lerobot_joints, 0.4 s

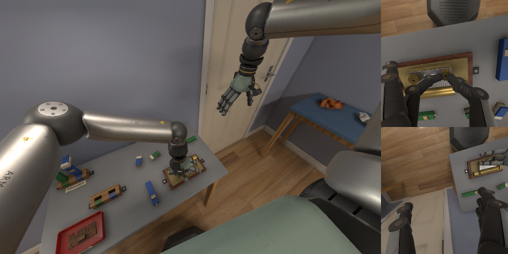R joints -28 136 31 103 -73 36 42, 501 -379 351, 0 0 -100, 0 100 0, 126, tips 0 -75 145, 23 74 147, 0 74 147, -23 74 147. L joints 95 -5 -114 95 -65 3 96, 416 -80 67, 0 0 -100, 5 100 0, 7, tips 0 14 143, 23 -93 137, 0 -11 145, -23 -91 138. Torso joints 783. Base. Camera 131 -30 692, 66 -24 -71, -34 -94 0
{"right_j1.pos": -28.3, "right_j2.pos": 135.8, "right_j3.pos": 30.7, "right_j4.pos": 102.6, "right_j5.pos": -73.2, "right_j6.pos": 36.4, "right_j7.pos": 41.8, "right_grip.pos": 100, "right_thumb_x.pos": 0.0, "right_thumb_y.pos": -75.3, "right_thumb_z.pos": 145.1, "right_index_x.pos": 23.0, "right_index_y.pos": 73.6, "right_index_z.pos": 146.7, "right_middle_x.pos": 0.0, "right_middle_y.pos": 73.6, "right_middle_z.pos": 146.7, "right_ring_x.pos": -23.0, "right_ring_y.pos": 73.6, "right_ring_z.pos": 146.7, "left_j1.pos": 95.3, "left_j2.pos": -4.8, "left_j3.pos": -114.5, "left_j4.pos": 95.2, "left_j5.pos": -64.7, "left_j6.pos": 2.9, "left_j7.pos": 96.5, "left_grip.pos": 6, "left_thumb_x.pos": 0.0, "left_thumb_y.pos": 13.6, "left_thumb_z.pos": 142.8, "left_index_x.pos": 23.0, "left_index_y.pos": -92.9, "left_index_z.pos": 137.2, "left_middle_x.pos": 0.0, "left_middle_y.pos": -11.2, "left_middle_z.pos": 144.6, "left_ring_x.pos": -23.0, "left_ring_y.pos": -90.9, "left_ring_z.pos": 137.9, "t1.pos": 783.3, "forward.pos": 0.0, "left.pos": 0.0, "turn_left.pos": 0.0}

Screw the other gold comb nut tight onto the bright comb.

{"right_j1.pos": -28.9, "right_j2.pos": 135.6, "right_j3.pos": 30.6, "right_j4.pos": 102.7, "right_j5.pos": -72.7, "right_j6.pos": 35.9, "right_j7.pos": 42.0, "right_grip.pos": 100, "right_thumb_x.pos": 0.0, "right_thumb_y.pos": -75.3, "right_thumb_z.pos": 145.1, "right_index_x.pos": 23.0, "right_index_y.pos": 73.6, "right_index_z.pos": 146.7, "right_middle_x.pos": 0.0, "right_middle_y.pos": 73.6, "right_middle_z.pos": 146.7, "right_ring_x.pos": -23.0, "right_ring_y.pos": 73.6, "right_ring_z.pos": 146.7, "left_j1.pos": 100.0, "left_j2.pos": -7.8, "left_j3.pos": -121.6, "left_j4.pos": 96.1, "left_j5.pos": -56.4, "left_j6.pos": 6.5, "left_j7.pos": 49.4, "left_grip.pos": 0, "left_thumb_x.pos": 0.0, "left_thumb_y.pos": 7.7, "left_thumb_z.pos": 140.8, "left_index_x.pos": 23.0, "left_index_y.pos": -86.2, "left_index_z.pos": 141.1, "left_middle_x.pos": 0.0, "left_middle_y.pos": 1.0, "left_middle_z.pos": 139.6, "left_ring_x.pos": -23.0, "left_ring_y.pos": -81.9, "left_ring_z.pos": 142.7, "t1.pos": 787.9, "forward.pos": 0.0, "left.pos": -0.1, "turn_left.pos": 0.0}
